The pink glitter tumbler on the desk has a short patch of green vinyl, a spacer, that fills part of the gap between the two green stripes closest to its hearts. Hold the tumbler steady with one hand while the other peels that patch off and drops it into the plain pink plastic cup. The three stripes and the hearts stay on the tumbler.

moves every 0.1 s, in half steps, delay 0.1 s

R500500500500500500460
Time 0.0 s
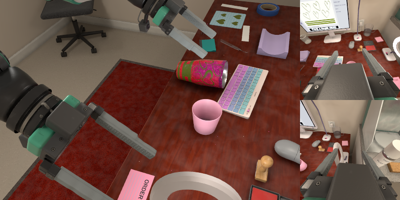C545 R496578291578554468462500408080e393556334 L534585383578554467462500408080e430556427

R504506515504498499460 L492508498500502502500
R513514538511496497460 L483520496500508502500
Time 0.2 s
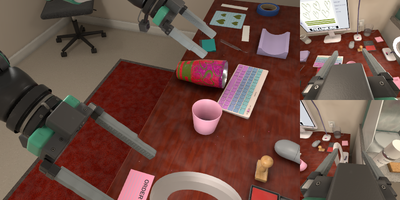C545 R496578291578554468462500408072e393556334 L534585383578554467461500408080e430556427

R522526571522494495461 L466538494499514504500
R531536600531492493500 L450552494499518506500
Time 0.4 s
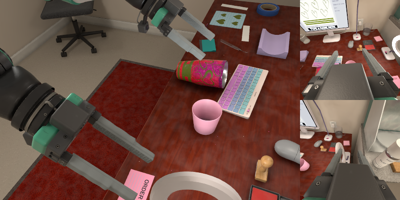C545 R497579295579554470463504407043e393556334 L533587383577554465459499409080e430556427

R532544621539490493500 L438560491497522505500
R532546631543490494500 L432562492495522505500
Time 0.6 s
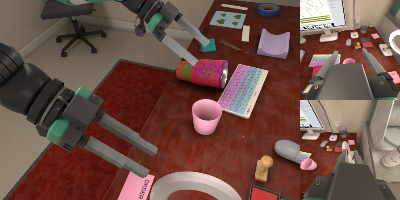C545 R500582303580555477465513407026e393556336 L529592382574555461455498411080e427557428

R525548636544490496500 L430560493493522504500
R520548637544492498500 L425558494493520504500
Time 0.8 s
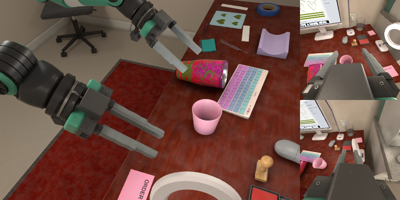C545 R503586314582556486468525409026e393556337 L523597381570556456449496414080e424558430

R514550637543494502500 L425556496491520502500
R508552638542494506500 L422554498489518502500
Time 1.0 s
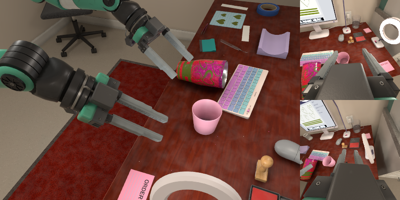C545 R504590325582557495470536412026e393556339 L517601381567555451444494417080e420559432

R502554636541496510500 L423552504488514499500
R498554635538496513500 L424550506486510497500
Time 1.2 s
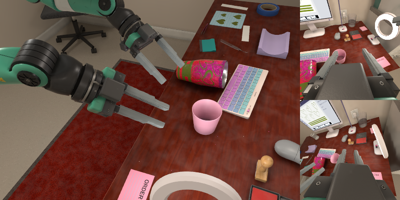C545 R505595336581558502470546416026e394556341 L511606381564554446440491420080e415560433

R494556634533498516500 L427552511488504497500
R493558632528500521500 L434554517489500495500
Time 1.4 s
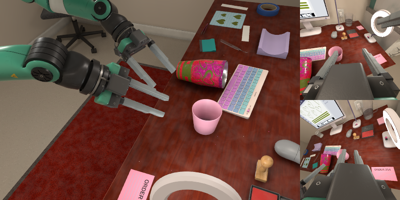C545 R505599348579560509469553421026e395556342 L504610382563551442438489422080e411560435

R495554616517502523500 L446556518493496496500
R498548594507504522500 L466554514494494499500
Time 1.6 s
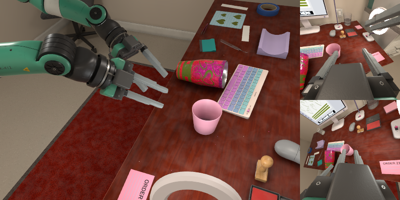C545 R505604359576564514465557426026e397555345 L499615383564549441438487422080e407560436

R503532564498506518500 L486544507498494500500
R506518536493504513500 L500532498
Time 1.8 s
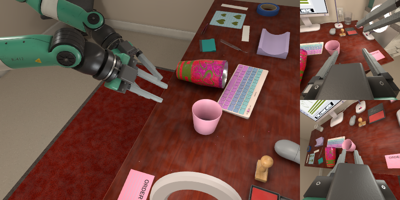C545 R504608366572568514461556427026e400554348 L496619384566548441440486421080e405560437

R504506517492504508500 L505520495
R503502505 L505510495500498500500
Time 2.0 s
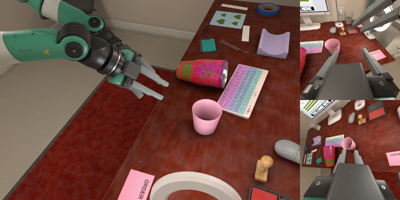C545 R505609369569571511458553426026e403552350 L496622384566548442441486421080e406560437

hold
L500502498
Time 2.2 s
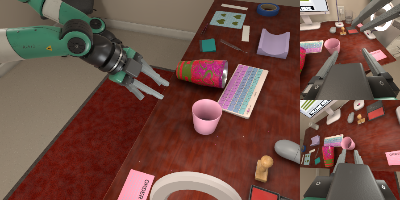C545 R505609370569572510457551426026e405551351 L497623384567548443441486420080e407560436

hold
hold
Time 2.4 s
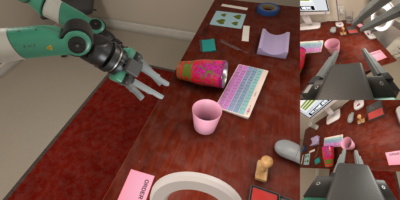C545 R505609369569572510457551426026e405551351 L497623384567548443441486420080e407560436

hold
B500501501
B500508504
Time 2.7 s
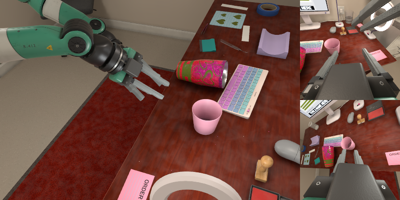C545 R505609369568572510457551426026e405551351 L497623384567548443441486420080e407560436

B500521510
B500535516
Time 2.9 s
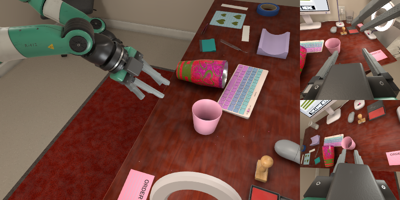C545 R506610372568572510457551425026e405551352 L497623386567548443442486420080e407560437

B501547522
B502556526
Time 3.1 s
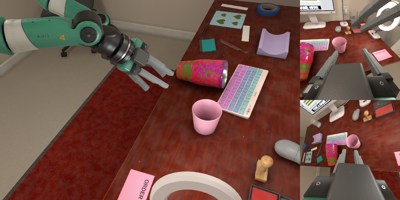C545 R510609383568572512459551424026e409551359 L501623397569548445444486418080e409560444

B503560529
B503561529
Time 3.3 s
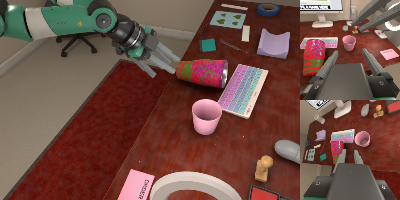C545 R516609400568572515462551423026e415551370 L506623413571548448448486416080e412560456

B503558528
B503553525
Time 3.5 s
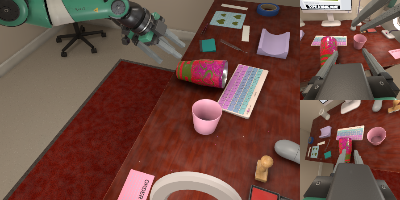C545 R521609417567572518466551421026e422551384 L510623430573548451451486414080e414560468

B503543521
B502531515
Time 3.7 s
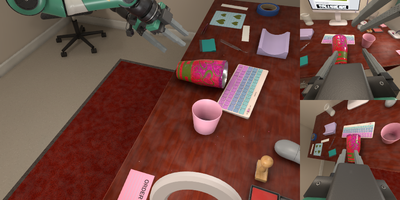C545 R525609432566572520469551420026e427551396 L514623445575548454454486412080e417560480

B501517508
hold
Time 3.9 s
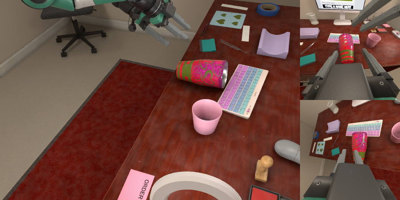C545 R526609441566572522470551419026e430551403 L515623453576548455456486411080e418560488

hold
hold
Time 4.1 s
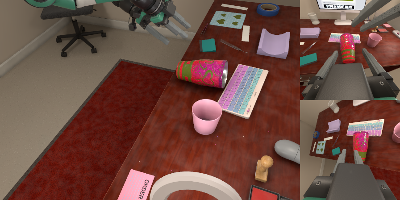C545 R527609441566572522470551419026e431551405 L515623453576548455456486411080e418560489

hold
hold
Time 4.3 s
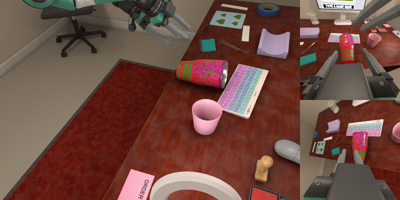C545 R526609440566572522470551419026e431551405 L515623453576548455456486411080e418560489

hold
R500506500e500506500 L500506500e500506500
R500520500e500520500 L500520500e500520500
R500538500e500536500 L500538500e500536500
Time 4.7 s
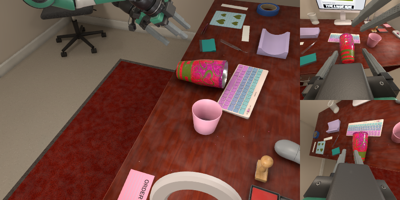C545 R526610440566572522470551419026e431551405 L515623453576548455456486411080e418560489

R500554500e502548500 L500554500e504548499
R500564500e502552500 L500564500e506554499
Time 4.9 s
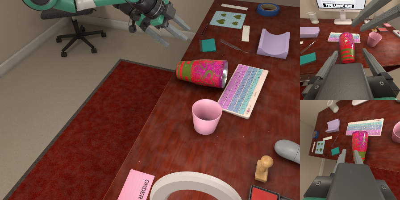C545 R526612441566572522470551419026e431554405 L515626453576548455456486411080e418563489

R500564500e502554500 L500564500e506556499
R500558500e502554500 L500560500e504556499
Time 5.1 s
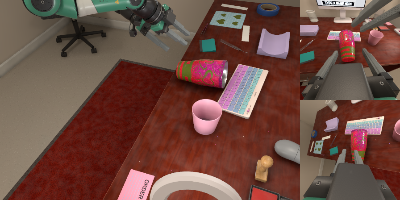C545 R526618441566572522470551419026e431558405 L515631453576548455456486411080e419567489

R500554500e500554500 L500556500e500554500
R500554500e500554500 L500556500e502554500
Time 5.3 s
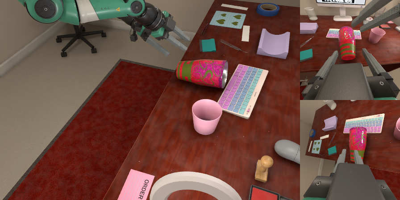C545 R526623441566572522470551419026e431562405 L515636453576548455456486411080e419571489

R500552500e500554500 L500554500e500554500
R500554500e500554500 L500554500e500554500
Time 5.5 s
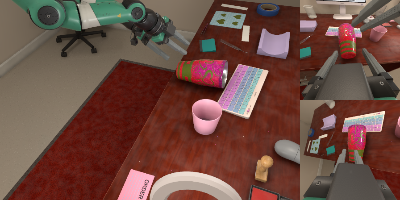C545 R526627441566572522470551419026e431567405 L515640453576548455456486411080e419576489

R500552500e500554500 L500552500e498554500
R500552500e500554500 L500550500e498554500
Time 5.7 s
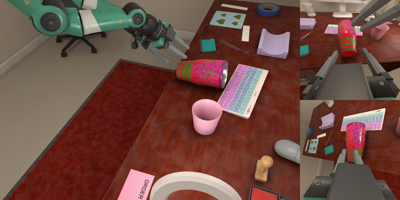C545 R526631441566572522470551419026e431571405 L515645453576548455456486411080e419580489

R500542500e498556500 L500542500e494554501
R500528500e496544499 L500528500e491542502
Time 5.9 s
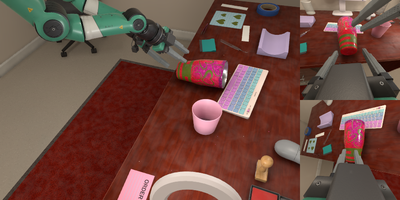C545 R526636441566572522470551419026e431576405 L515649453576548455456486411080e419585489

R500514500
hold
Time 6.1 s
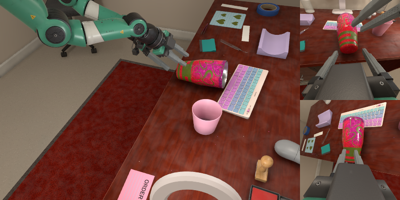C545 R526639441566572522470551419026e431580405 L515652453576548455456486411080e418589489

hold
L500502500
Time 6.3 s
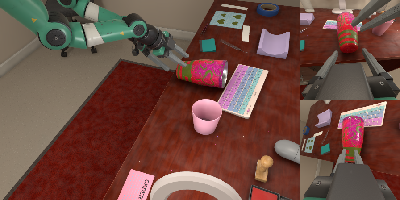C545 R526639441566572522470551419026e431581405 L515653453576548455456486411080e418590489

hold
hold
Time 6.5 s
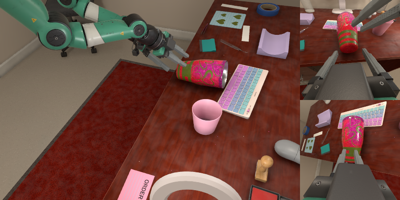C545 R526639441566572522470551419026e431581405 L515653453576548455456486411080e418590489

R503508503490500508500 L514510491500498500500
R505516503477500517500 L527520482
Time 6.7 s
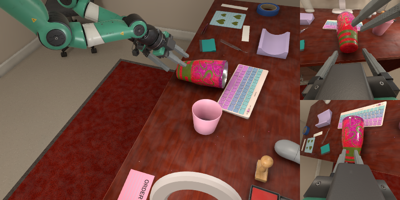C545 R526639441566572522470551419026e431581405 L515653453576548455456486411080e418590489

R509522506470500524500 L539528476500496500500
R507522506467500527500 L541528477
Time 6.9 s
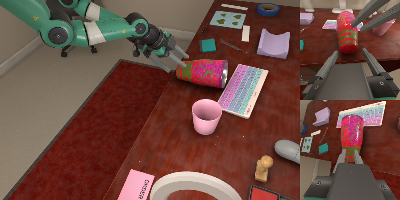C545 R527641441563575518469546417026e433580406 L517654452576548456457486411080e420590488

R505520503472500524500 L533524481
R503514503477498519500 L526518486
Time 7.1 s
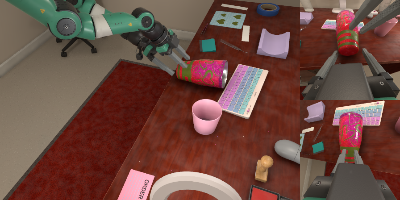C545 R528643441557581511466536413026e439575410 L521656450577547457458486410080e426590487

R502508500485498513500 L517512490
R500504500490500508500 L510508492
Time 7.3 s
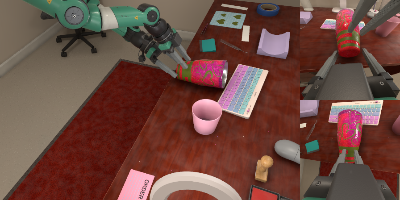C545 R528644442552585505464527411026e444570414 L523658449577548457458486410080e430589486

R500502500495500505500
R500502500
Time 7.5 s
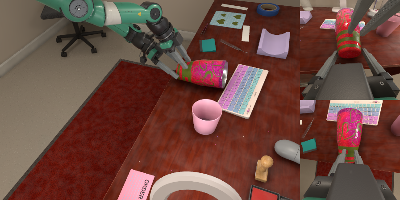C545 R528644442550587502464523410026e447567416 L524659448577548457458486410080e432589486

hold
L500500500500502500460
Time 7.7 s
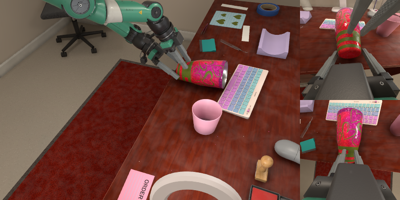C545 R528645442549587501463522410026e448565416 L524659448577548457458486410080e432589485

L500500500500502500460
L500500500500500500460
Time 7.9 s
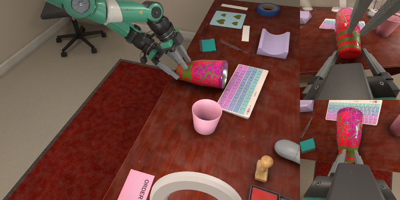C545 R528645442549587501463522410026e448565416 L524659448577548457458486410080e432589485

hold
L500500500500500500490
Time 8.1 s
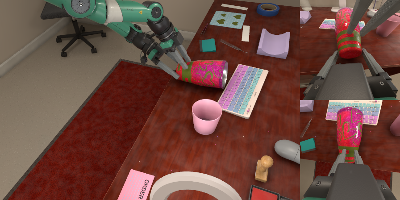C545 R528645442549587501463522410026e448565416 L524659448576548456458486410076e433589485

L500500500500500500490
L500500500500500500490
hold
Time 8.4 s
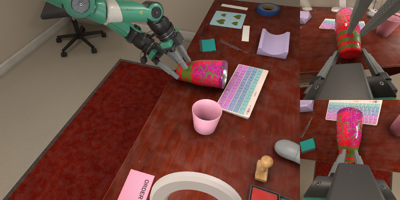C545 R528645442549587501463522410026e448565416 L524659448576548457458486410076e432589485

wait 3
L500500500500500500510
R500500498502500499500
R501502496505498497500 L502500500500498500500
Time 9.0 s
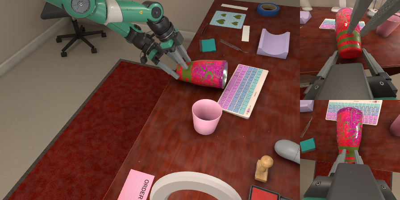C545 R528645442549587501463522410026e448565416 L524659448576548457458486410076e432589485

R501502494507496498500 L502502499500496500500
R503502495509494496500 L505502497500494500500
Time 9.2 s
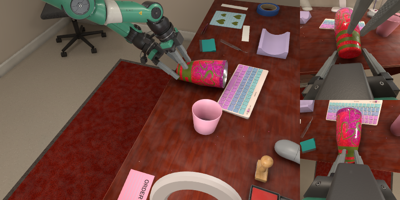C545 R528645442549587502464523410026e448566416 L524659448577548457458486410080e432589485

R503502495509494496500 L505502497500494500500
R501502494507494496500
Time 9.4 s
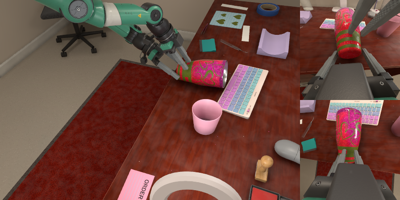C545 R528645441550586505465525410026e447568414 L525659448577548458459486410080e433589485

R501502494505496497500 L502500499
hold
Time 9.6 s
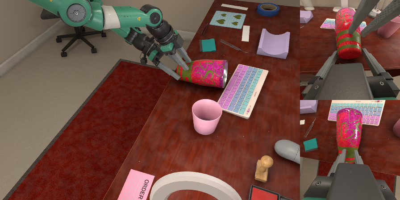C545 R529645441551586508467528410026e445570413 L525659447578548459461486409080e433589485

hold
hold
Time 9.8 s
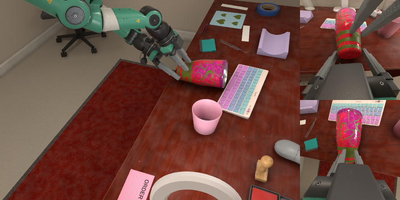C545 R529645440551585509468529410026e445570412 L525659447578548459461486409080e433589485

L500500500500500500460
L500500500500500500460
L500500500500500500460
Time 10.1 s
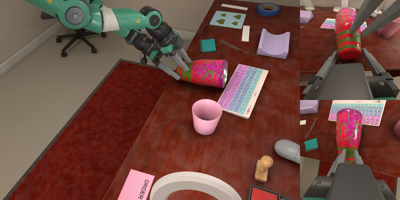C545 R529645440552585510468529410026e445570412 L525659447578548459461486409080e433589485

L500500500500500500460
L500500500500500500490
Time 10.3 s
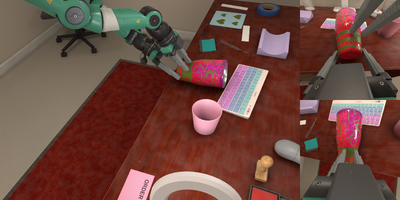C545 R529645440552585510468529410026e445570412 L525659447578548460461486409077e433589485

L500500500500500500490
L500500500500500500490
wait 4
R505506503495498503500
R507510506491496504500
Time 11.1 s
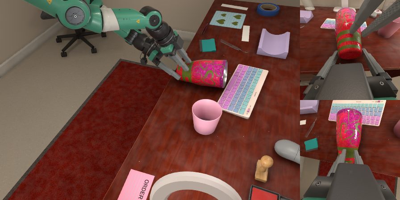C545 R529645440551585509468529410026e445570412 L525659447578548459461486409077e433589485

R507508506
R503506503495498503500
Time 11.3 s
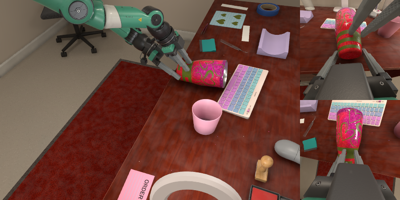C545 R530646441550586508469526409025e447568413 L525659447578548460461486409077e433589485

R499506496
R496508491
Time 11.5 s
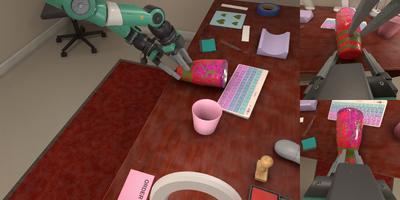C545 R530646441550586507469525408025e449565414 L525659448578548460461486409077e433589485

R493508486
R492510482
